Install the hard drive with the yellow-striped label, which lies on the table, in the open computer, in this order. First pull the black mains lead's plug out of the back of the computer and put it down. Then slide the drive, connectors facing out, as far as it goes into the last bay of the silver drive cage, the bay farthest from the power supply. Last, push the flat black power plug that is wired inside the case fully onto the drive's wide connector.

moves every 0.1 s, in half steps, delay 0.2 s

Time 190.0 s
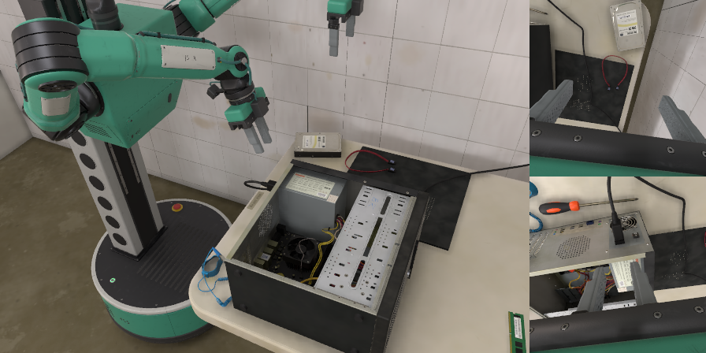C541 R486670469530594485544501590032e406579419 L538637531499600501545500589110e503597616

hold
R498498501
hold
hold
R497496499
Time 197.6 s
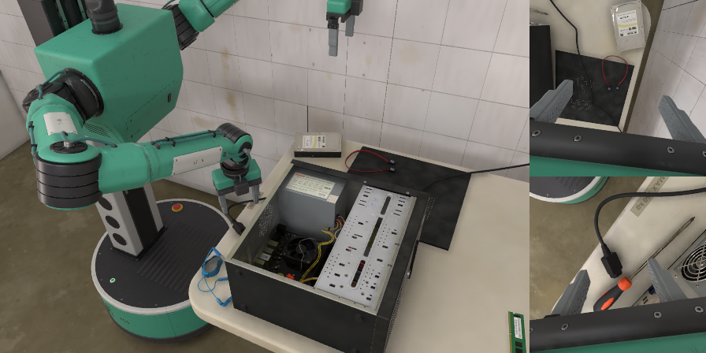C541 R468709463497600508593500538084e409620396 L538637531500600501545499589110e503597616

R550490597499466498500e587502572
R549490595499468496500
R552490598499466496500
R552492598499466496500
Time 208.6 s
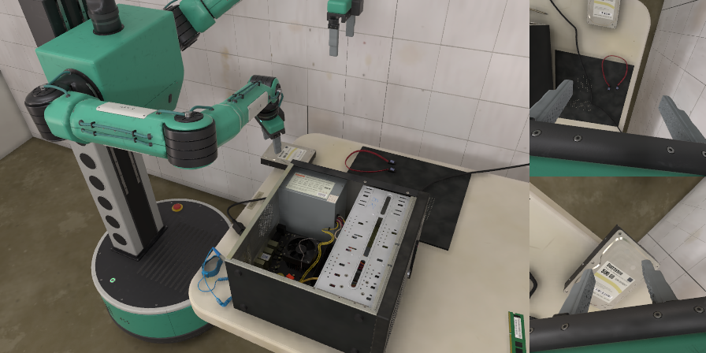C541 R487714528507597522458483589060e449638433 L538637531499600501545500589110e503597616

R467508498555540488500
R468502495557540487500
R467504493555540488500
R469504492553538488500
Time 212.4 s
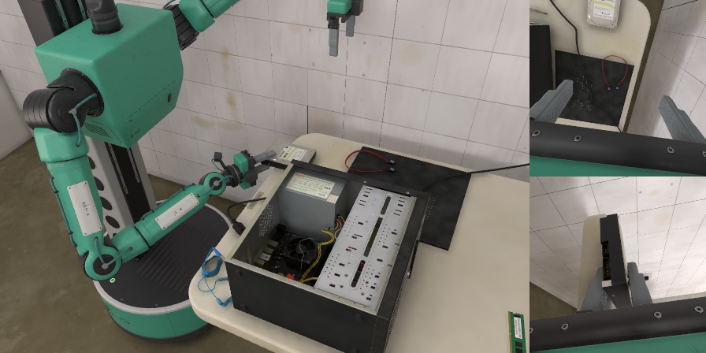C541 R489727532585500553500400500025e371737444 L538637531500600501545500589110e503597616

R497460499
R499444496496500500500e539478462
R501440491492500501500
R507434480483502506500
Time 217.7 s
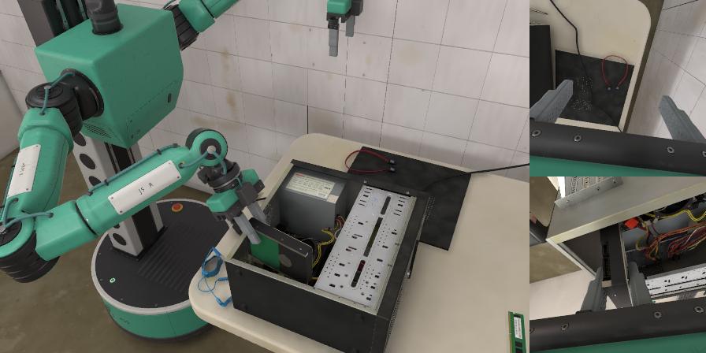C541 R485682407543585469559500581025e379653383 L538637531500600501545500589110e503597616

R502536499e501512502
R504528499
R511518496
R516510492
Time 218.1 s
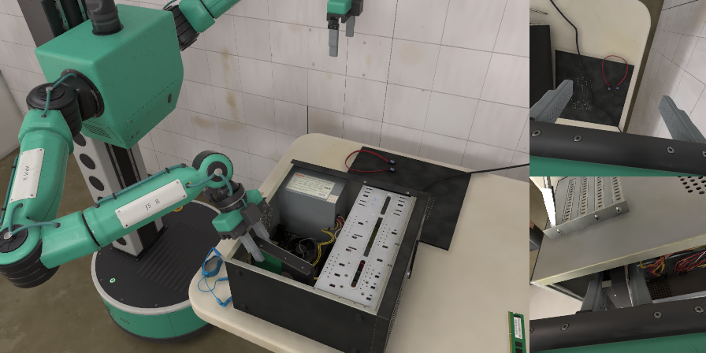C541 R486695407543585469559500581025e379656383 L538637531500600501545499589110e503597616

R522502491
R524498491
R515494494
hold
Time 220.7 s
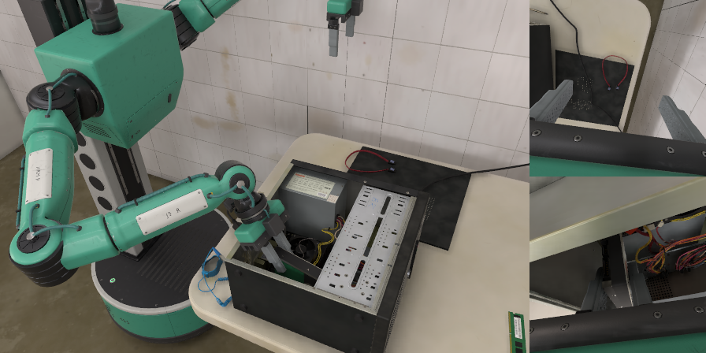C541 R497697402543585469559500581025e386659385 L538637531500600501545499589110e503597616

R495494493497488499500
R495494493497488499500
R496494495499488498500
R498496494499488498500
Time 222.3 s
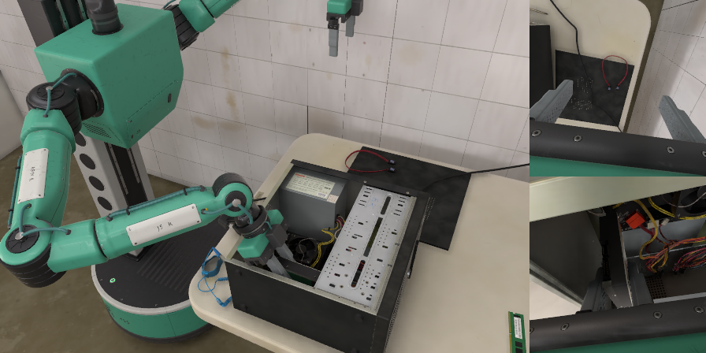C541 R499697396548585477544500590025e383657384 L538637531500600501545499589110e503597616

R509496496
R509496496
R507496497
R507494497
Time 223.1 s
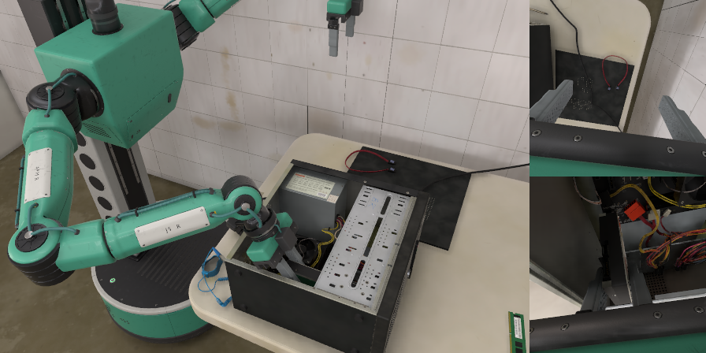C541 R503697393548585477544500590025e386658385 L538637531500600501545499589110e503597616

R509496496
R509494496
R509494496
R507496497
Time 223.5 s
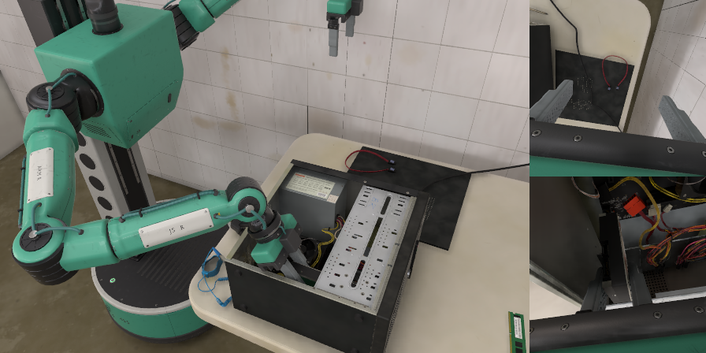C541 R506697392548584477544500590025e388658386 L538637531500600501545499589110e503597616

R509496496
R509494496
R509494496
R509494496
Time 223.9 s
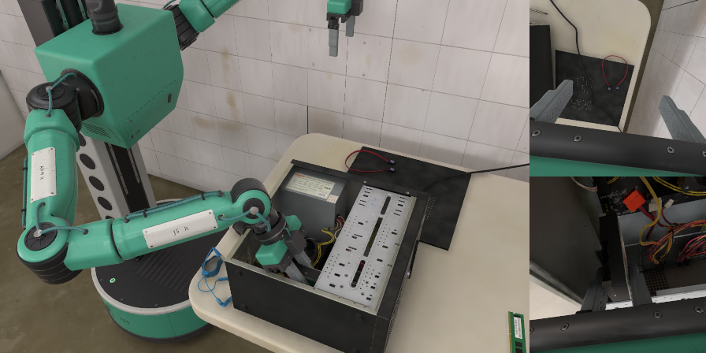C541 R508697391548584476544500590025e390658386 L538637531500600501545499589110e503597616

R507494497
R507494497
R509494495
R509494495
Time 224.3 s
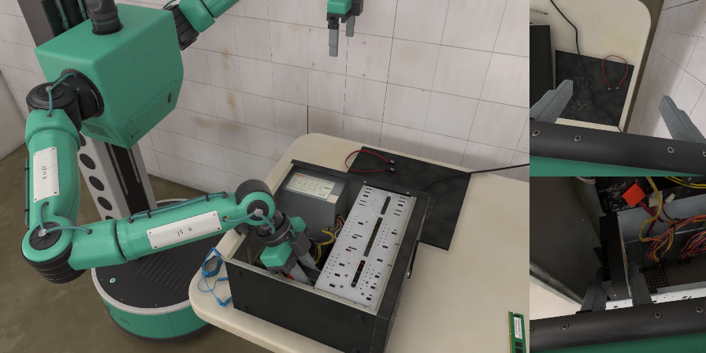C541 R510697390548584476544500590025e392658387 L538637531500600501545499589110e503597616

R507494497
R498496501
R497494503
hold
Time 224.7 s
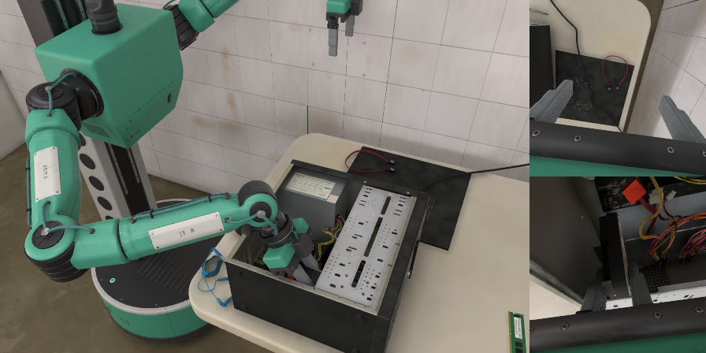C541 R511697389548584477543500590025e393658387 L538637531500600501545499589110e503597616

R497494503
hold
hold
R496496501500500500510
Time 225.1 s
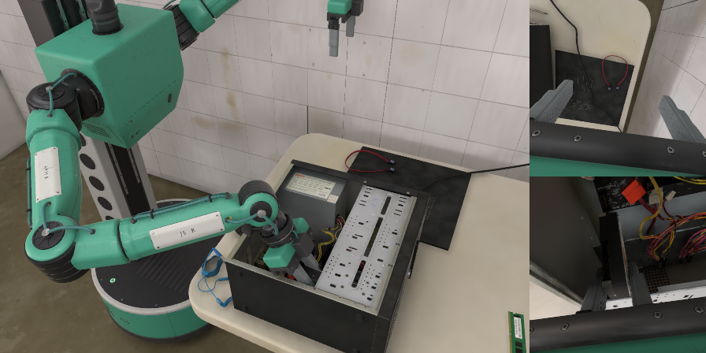C541 R511697390548584476544500590025e393658387 L538637531500600501545499589110e503597616

R496496501500500500509
hold
R499500503
R495492504
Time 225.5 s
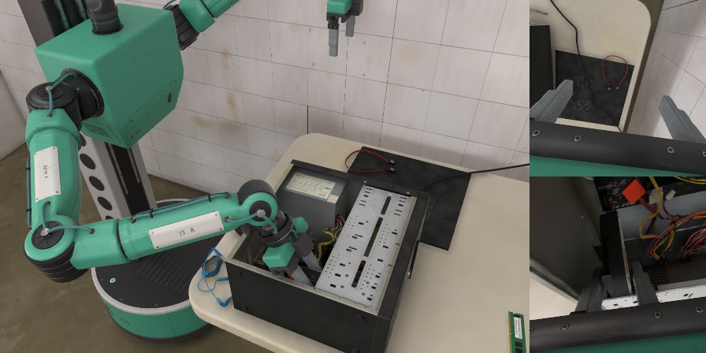C541 R511697390548584477544500590034e393658387 L538637531500600501545500589110e503597616

R481468512
R466440517500502500500
R457426521500510500500
R459432522501522502500
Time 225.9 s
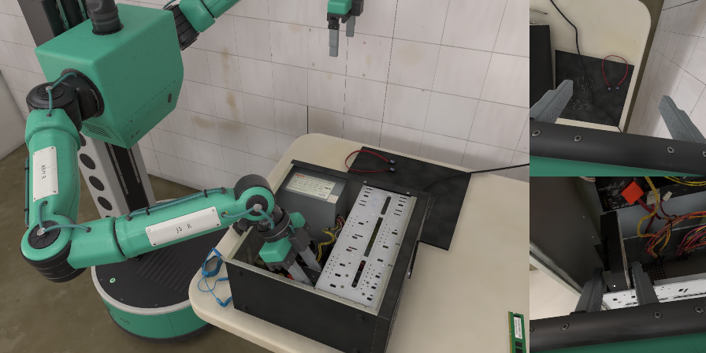C541 R509693391548584476544500590034e392657387 L538637531499600501545500589110e503597616

R473462519501538502500
R488488513503550501500e538490511
R495502510503556501500e549494516
R495500510501556502500e552498519
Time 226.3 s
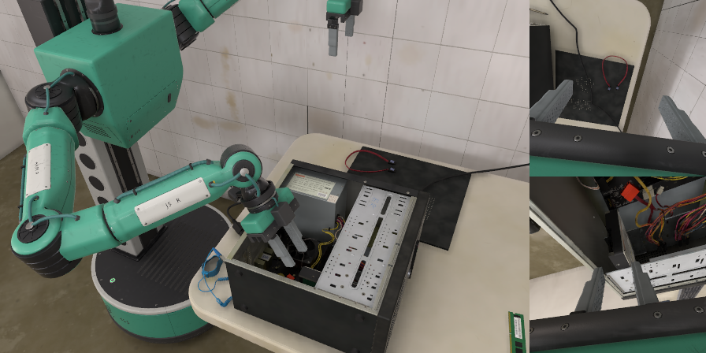C541 R502682395542585468561500579034e390653386 L538637531500600501545499589110e503597616

R494498511501556502500e553500521
R492498512502556499500e551500521
R490500512502556499500
R490500512501554502500
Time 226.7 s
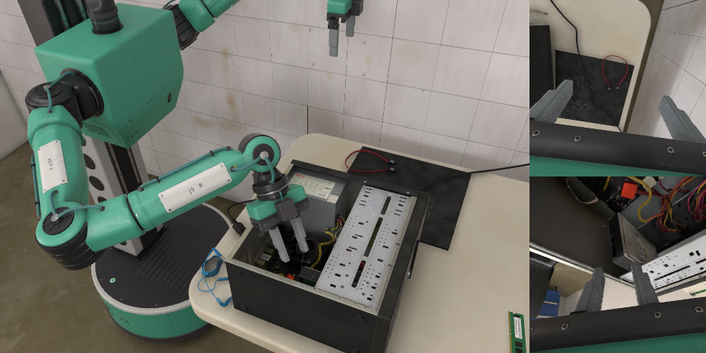C541 R501682397525586455588499548034e400652389 L538637531500600501545499589110e503597616

R492500514501554502500e550494526
R493500515501556502500e545472523
R491500516503556501500e545460523
R490510514503552501480e538464522 Le502502495
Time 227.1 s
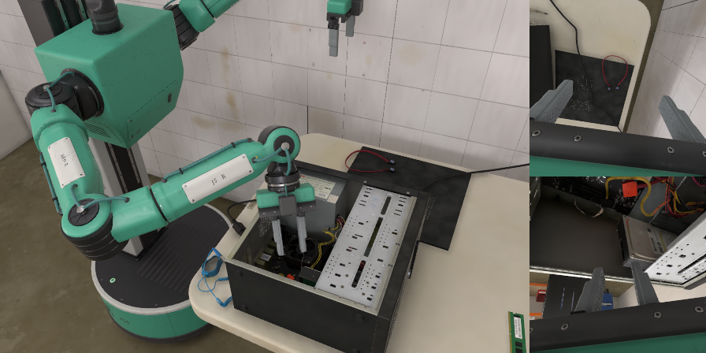C541 R499683399505586449600500509034e410652394 L538637531500600501545499589110e503597616

R492542512500544500500e528480517
R495572508500532500500e522490513
R494588502500516500500e514494508
R496584500e506502504
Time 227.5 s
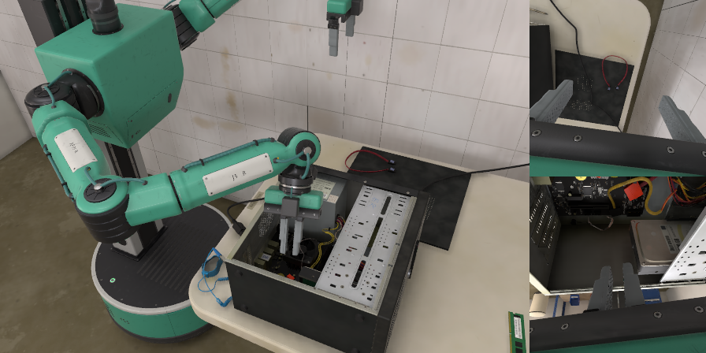C541 R498689402486586451596500474014e417645398 L538637531500600501545500589110e503597616

R496570500e503516503
R497550499502500499500
R499524498
R498506501
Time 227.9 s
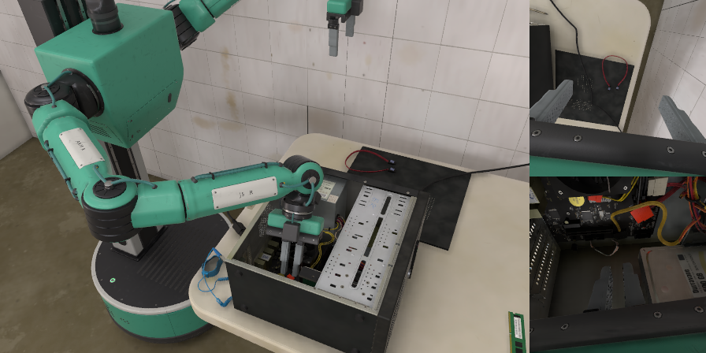C541 R497706402484586452595501469014e418645399 L538637531500600501545500589110e503597616

hold
hold
hold
hold
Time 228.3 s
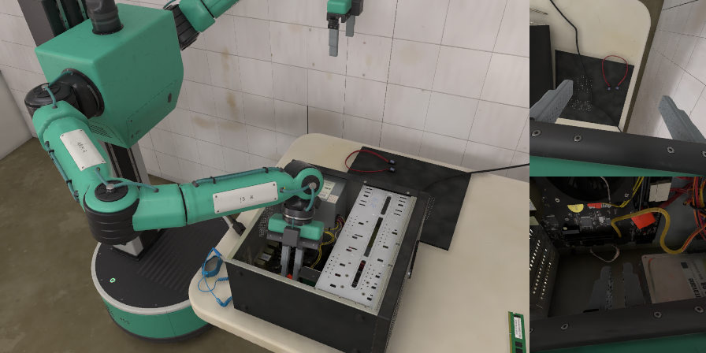C541 R497708402484587453595500469014e418647399 L538637531500600501545500589110e503597616

R497500499
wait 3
Re503492503
Re510470505
Re512446510 Le500502496
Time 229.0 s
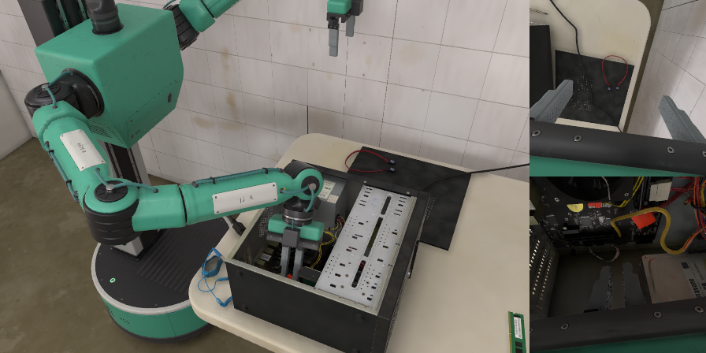C541 R497708401484587453595501469014e418647398 L538637531500600501545500589110e503597616

Re516440513
R501494502e518434519
Re519438523
Re518438525
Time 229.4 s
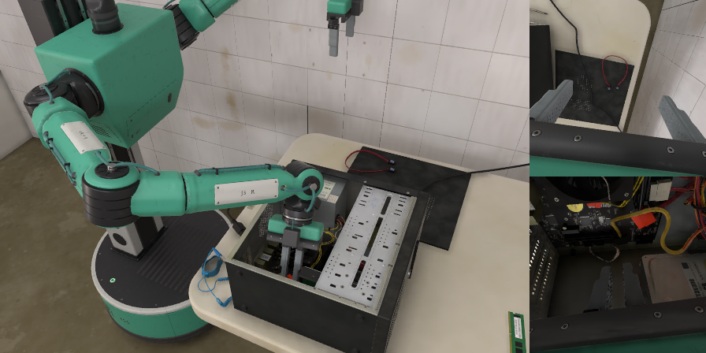C541 R497709401484587452595501469014e420637400 L538637531500600501545500589110e503597616

Re520440529
Re522440535
Re523444538
Re524450540
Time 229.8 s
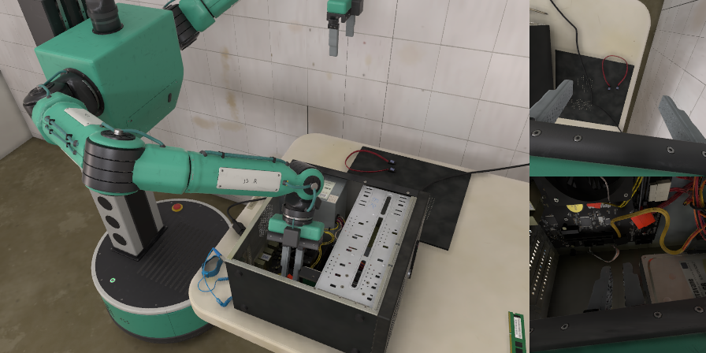C541 R497709401484587453595501469014e423623405 L538637531500600501545500589110e503597616

hold
Re509492512
R498498501
hold
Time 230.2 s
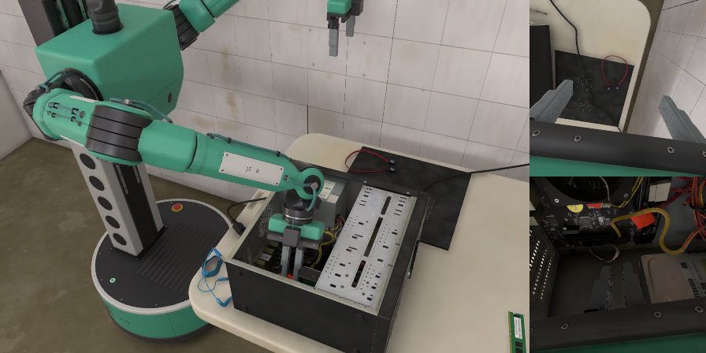C541 R497708401484587453595501469014e427613411 L538637531500600501545500589110e503597616

hold
R498522501e506530493
R498546501499500498500e508552486
R497558499e506564483
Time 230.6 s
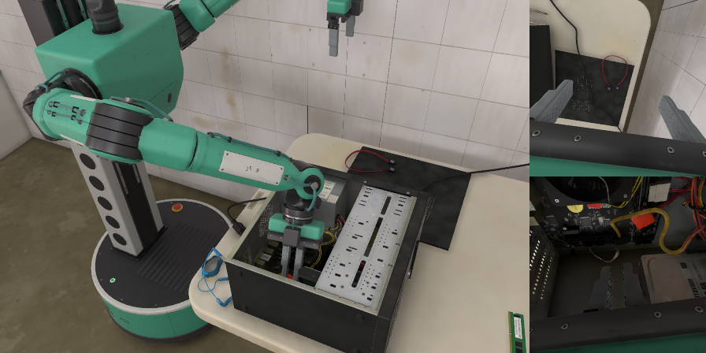C541 R497708401484587453595501469014e427612412 L538637531500600501545500589110e503597616

R500556500e507568485
R501552502e504562488
R498542501e502558489
R498522501
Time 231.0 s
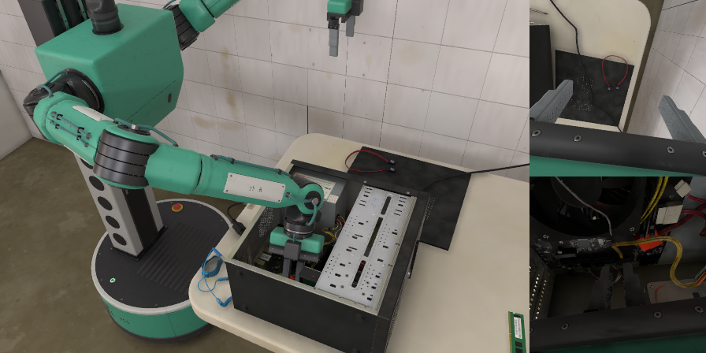C541 R498721402484587453595500469014e427624408 L538637531500600501545500589110e503597616

R498508501
hold
hold
hold
R498500501
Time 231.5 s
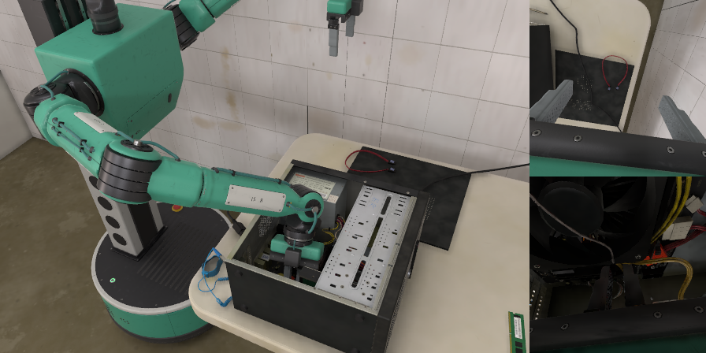C541 R498725402485587452595500469014e427631407 L538637531500600501545500589110e503597616

R498504501e501520497
R498506501e498526494
R497506499e498526494
R497506499
R497506499
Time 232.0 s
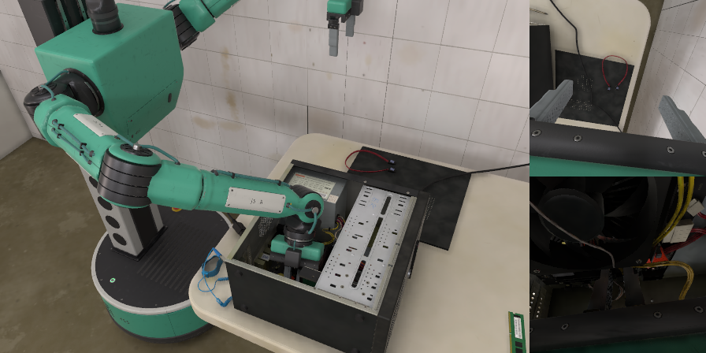C541 R498726402485587453595500469014e427633406 L538637531500600501545500589110e503597616

R498506501
R498498501
hold
hold
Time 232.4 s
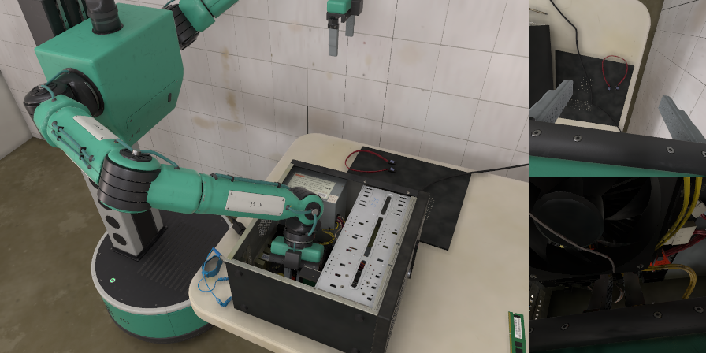C541 R498727402485586452595500469014e427635405 L538637531500600501545500589110e503597616

hold
hold
hold
R498498501500500500486
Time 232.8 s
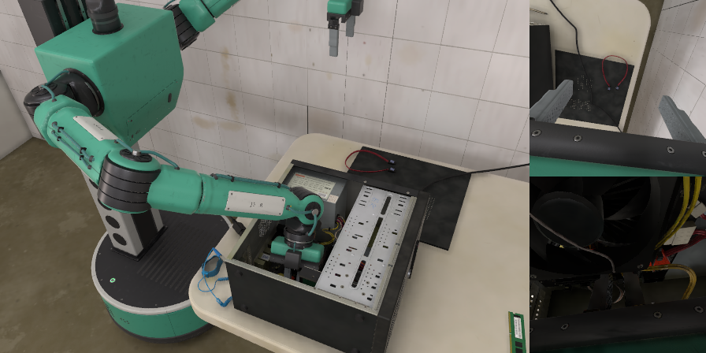C541 R498727402485587452595500469014e427635405 L538637531500600501545500589110e503597616

hold
hold
hold
hold
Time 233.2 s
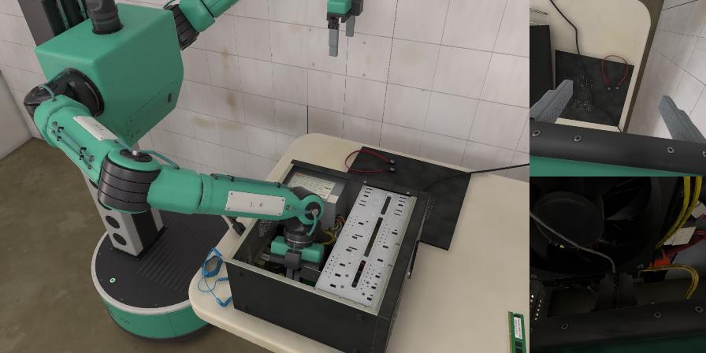C541 R498727402485587452595500469003e427635405 L538637531500600501545500589110e503597616

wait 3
R498470501
R496442501500498500500
R497424503500494500500
R498424507501490502500e489460498
R504420509504480505500e490454502
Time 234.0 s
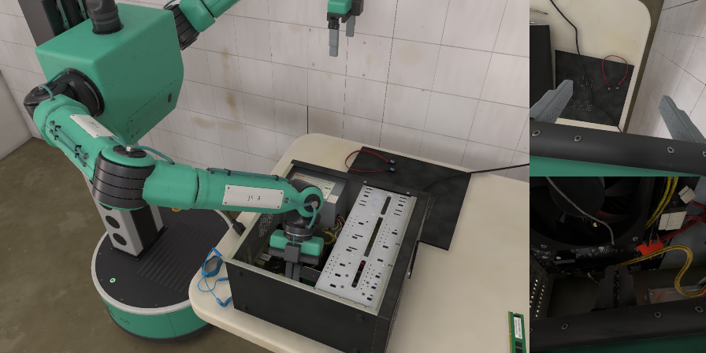C541 R498720402485587452596500471003e425632405 L538637531499600501545500589110e503597616

R509418512507468508500
R509418514508464510500
R509418514508464510500
R508426510507464508500
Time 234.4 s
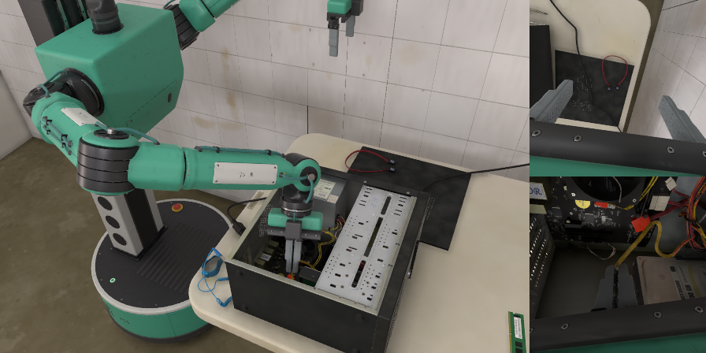C541 R499703404490588453599505488003e421622404 L538637531499600501545500589110e503597616

R510436505507462508500e487472501
R512454498507462508500
R514468492507464508500
R516478485508464510500
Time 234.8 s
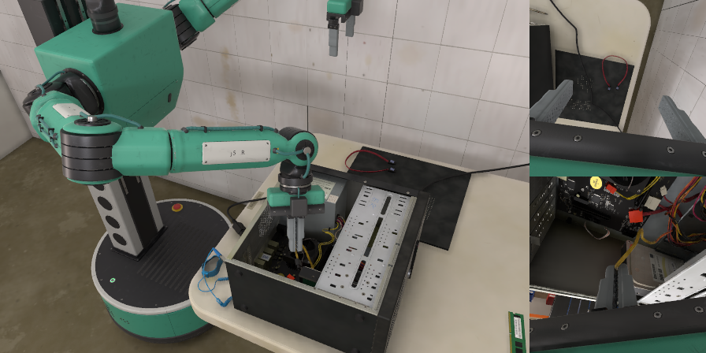C541 R502688405497590456598511516003e417615403 L538637531500600501545500589110e503597616

R515480484508464510500
R513482484507464508500
R514480486507464506500
R515480484507464508500e500502500
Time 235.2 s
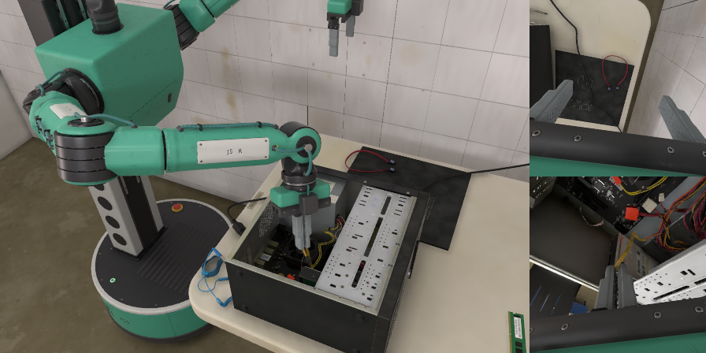C541 R505684402502592462589516542003e415614402 L538637531500600501545500589110e503597616

R513482484507464508500e505502502
R514482486507464508500e505504502
R514482486507464508500e507508502
R516488485507470506500e515510505
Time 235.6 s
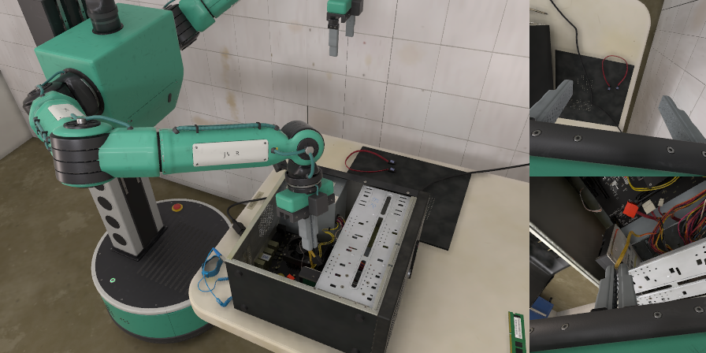C541 R509681399506595468574518565003e414615401 L538637531500600501545500589110e503597616

R520498484504478505500
R528508485503488503500
R531516486501494502500
R520512490
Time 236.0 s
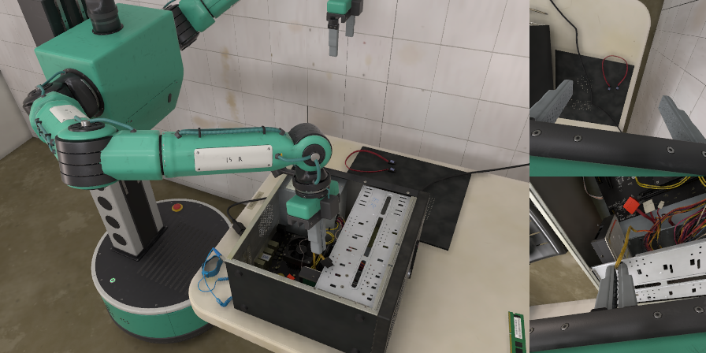C541 R513680395507596473559518579003e416616401 L538637531500600501545500589110e503597616

hold
R498498501
hold
R496500501
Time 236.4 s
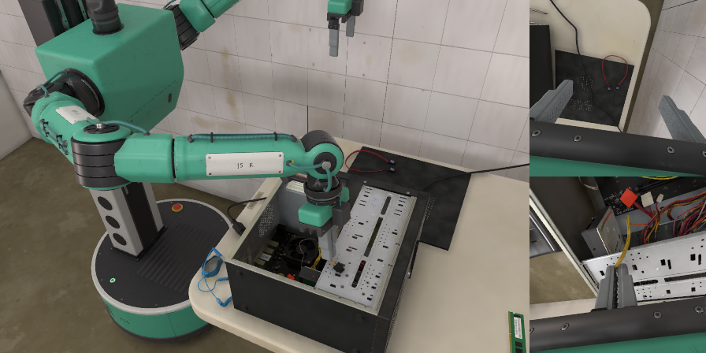C541 R517682394507596474557518580003e420619404 L538637531500600501545500589110e503597616

R497508499
R497518497
R499522496
R497520497
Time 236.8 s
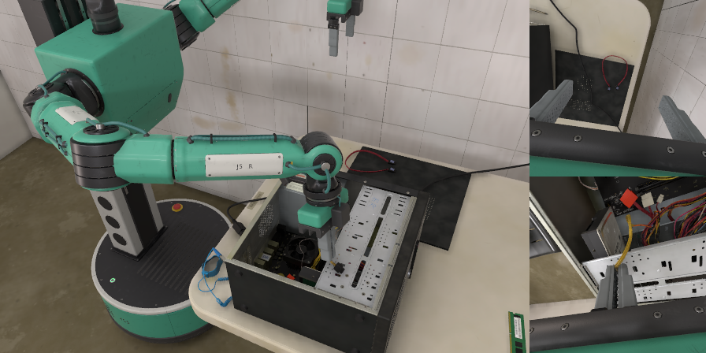C541 R517683394507596474557518580003e420619403 L538637531500600501545500589110e503597616

R497512499
hold
hold
hold
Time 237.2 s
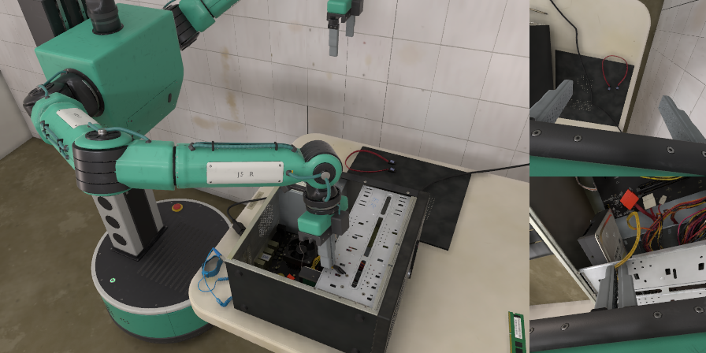C541 R517687393507596474557518580003e420622403 L538637531500600501545500589110e503597616

hold
hold
R498498501502500499500
R498500501505500496500
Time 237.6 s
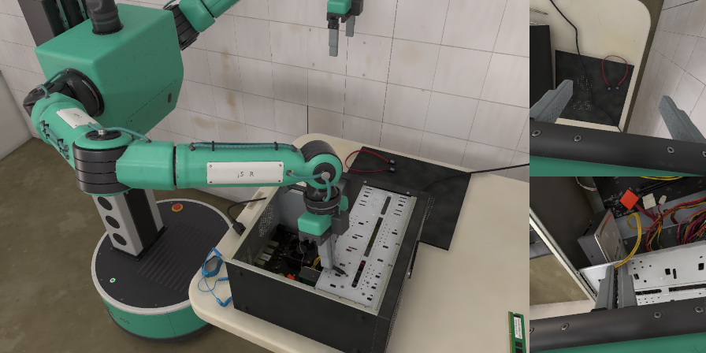C541 R517687393507596474557518580003e420622403 L538637531500600501545500589110e503597616

R496502501508500493500
R496502501510500492500
R497500499509500495500
R497500499505500496500
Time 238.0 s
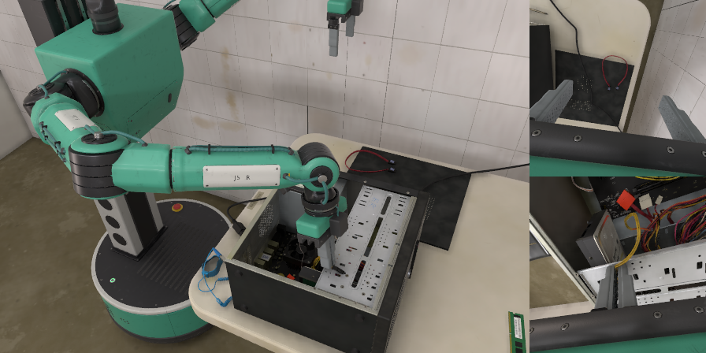C541 R517687393510597477558513581003e419622402 L538637531500600501545500589110e503597616

R498500501501500497517
hold
hold
hold
